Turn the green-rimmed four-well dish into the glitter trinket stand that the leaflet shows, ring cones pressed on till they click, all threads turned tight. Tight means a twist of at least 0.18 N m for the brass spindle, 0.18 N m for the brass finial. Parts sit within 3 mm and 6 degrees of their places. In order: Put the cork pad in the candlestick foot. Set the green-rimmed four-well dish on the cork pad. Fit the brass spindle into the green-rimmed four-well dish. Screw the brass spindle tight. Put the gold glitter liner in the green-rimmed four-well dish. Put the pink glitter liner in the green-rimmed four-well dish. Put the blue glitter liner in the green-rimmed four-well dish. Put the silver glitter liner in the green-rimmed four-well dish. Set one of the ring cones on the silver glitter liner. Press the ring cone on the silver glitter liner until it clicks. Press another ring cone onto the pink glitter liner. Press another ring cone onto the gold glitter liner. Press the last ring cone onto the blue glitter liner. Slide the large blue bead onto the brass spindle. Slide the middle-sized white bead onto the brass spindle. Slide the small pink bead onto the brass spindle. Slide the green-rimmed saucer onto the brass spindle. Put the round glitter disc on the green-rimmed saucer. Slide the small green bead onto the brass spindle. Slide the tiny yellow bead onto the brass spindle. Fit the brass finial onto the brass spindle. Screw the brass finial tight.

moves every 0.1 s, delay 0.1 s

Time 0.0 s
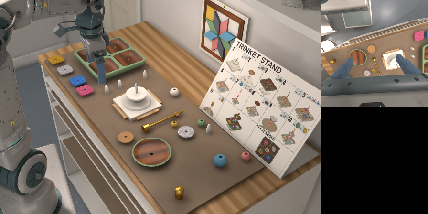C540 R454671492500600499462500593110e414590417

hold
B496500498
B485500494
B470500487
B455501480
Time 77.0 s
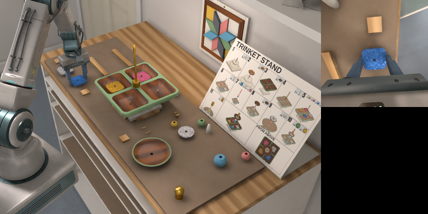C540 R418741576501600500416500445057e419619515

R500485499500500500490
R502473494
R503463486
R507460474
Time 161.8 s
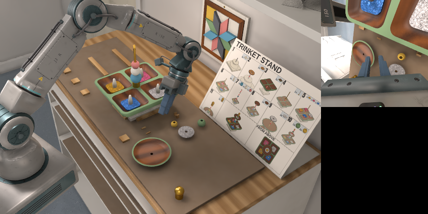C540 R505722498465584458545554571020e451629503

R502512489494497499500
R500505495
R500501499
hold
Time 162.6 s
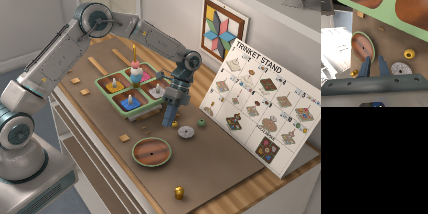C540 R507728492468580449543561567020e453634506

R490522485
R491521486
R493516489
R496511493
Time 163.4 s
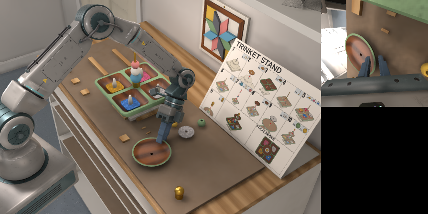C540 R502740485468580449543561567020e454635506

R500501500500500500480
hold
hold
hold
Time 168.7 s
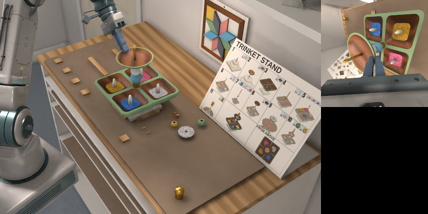C540 R472689550540575447452566558005e409611510

hold
hold
hold
R499499500
R496493504
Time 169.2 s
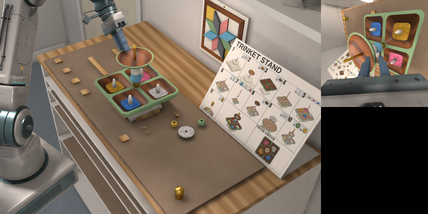C540 R472689550540575447452566558020e409611510

R493486510
R495481516
R502482519
R519487521501501501500
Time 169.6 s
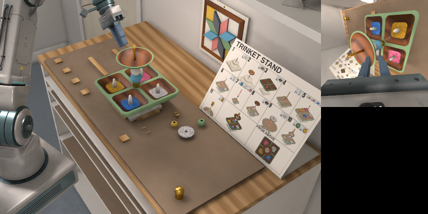C540 R470684554540575447453566558020e408612510

R534494520502502502500
R547502513504505504500
R551509503507507505500
R551514489509509506500
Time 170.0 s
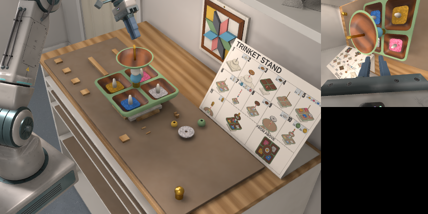C540 R484682561535578448453562562020e416619517

R547517478510509506500
R540519468510509505500
R533521463510509505540
R527522458511509505540
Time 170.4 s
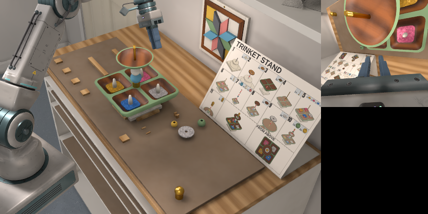C540 R502689551523587456457550576020e429622514

R524522456511509505540
R522523455511509504517
R520524455510509504500
R518525455510509504500
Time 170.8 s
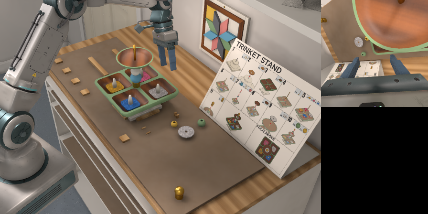C540 R512700531511594469466533588077e438616501

R517526455511509503500
R517528456511509503500
R517529456511510503500
R517532458511510503500
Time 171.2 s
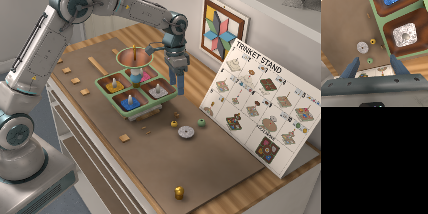C540 R517710516504598480475520595077e442614493

R517534461511509502500
R515535467510508501500
R513534474509507501500
R508528484507505500500
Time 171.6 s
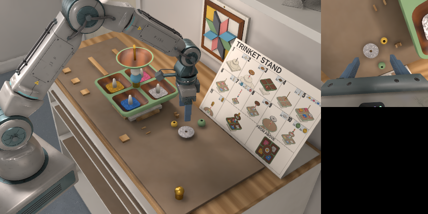C540 R523723501500600494487505599077e451616484

R504521492504503500500
R501511498
R500504500
hold
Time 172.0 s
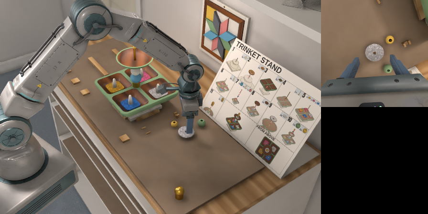C540 R525731498500600500491500600077e457619481

hold
hold
R499508500
R499517500500501501500
R499522500
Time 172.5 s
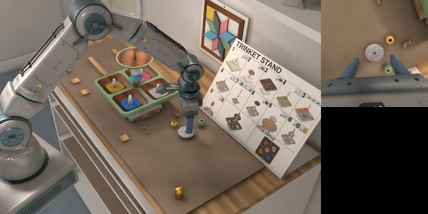C540 R525731497500600500491500600077e457619481

R500520501
R499515500
R500511500
hold
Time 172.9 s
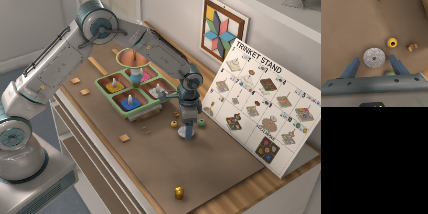C540 R524739498499600500492500600077e460623482

hold
hold
R499500499500500500460
R500500500500500500460
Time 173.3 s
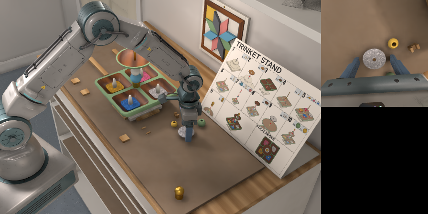C540 R525741498499600500492500600077e461624482

R500500500500500500460
R500500500500500500490
R499495500500500500490
R499485500500500500490
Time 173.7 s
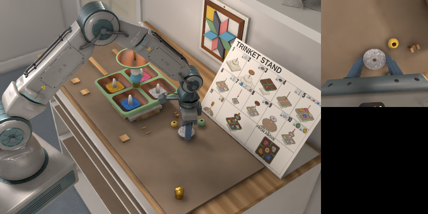C540 R525741498499600500492500600056e461624482

R496472503
R490461506500499500500
R484452511
R479448514500498500500
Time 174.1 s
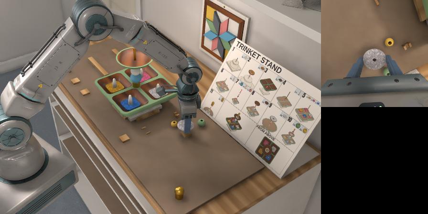C540 R522729499499600500491500600056e453616481

R478448516
R477449517
R476449519500499500500
R475450521500498500500
